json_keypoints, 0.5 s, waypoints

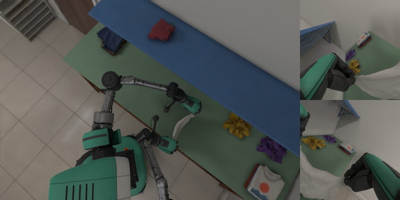R 446 111 234, 36 -8 -93, 77 -54 34, 0, tips 15 35 125, 22 47 124, 4 46 125, -12 47 122, -28 49 109. L 599 257 232, 33 -15 -93, -65 68 -34, 0, tips 16 -39 124, 21 -50 125, 4 -46 125, -13 -47 122, -27 -49 109. Base. Camera 312 106 1219, 5 27 -96, 98 -19 0
{"right": {"points": [403.1, 120.8, 345.6, 438.5, 116.4, 230.6, 453.8, 105.6, 237.5], "thumb": [15.2, 35.3, 124.6], "index": [21.8, 47.1, 124.5], "middle": [3.8, 46.1, 125.0], "ring": [-12.2, 46.8, 121.9], "little": [-28.1, 49.2, 109.5]}, "left": {"points": [558.8, 274.3, 343.7, 592.1, 263.4, 228.5, 605.0, 249.7, 235.2], "thumb": [15.5, -38.5, 123.6], "index": [20.5, -50.2, 125.4], "middle": [3.8, -46.0, 125.4], "ring": [-12.7, -47.1, 121.7], "little": [-27.2, -48.9, 108.7]}, "base": [0.0, 0.0, 0.000]}

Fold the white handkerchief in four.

{"right": {"points": [403.4, 120.6, 345.3, 438.7, 116.3, 230.3, 454.0, 105.4, 237.1], "thumb": [16.7, 51.8, 119.0], "index": [20.2, 39.1, 120.9], "middle": [4.6, 41.7, 122.5], "ring": [-12.2, 46.9, 121.9], "little": [-28.0, 49.2, 109.5]}, "left": {"points": [559.2, 274.4, 344.3, 592.4, 263.5, 229.0, 605.3, 249.8, 235.8], "thumb": [16.1, -50.3, 119.5], "index": [19.9, -38.8, 121.0], "middle": [4.3, -42.8, 123.5], "ring": [-12.7, -47.3, 121.7], "little": [-27.6, -49.3, 108.7]}, "base": [-0.1, 0.1, 0.000]}
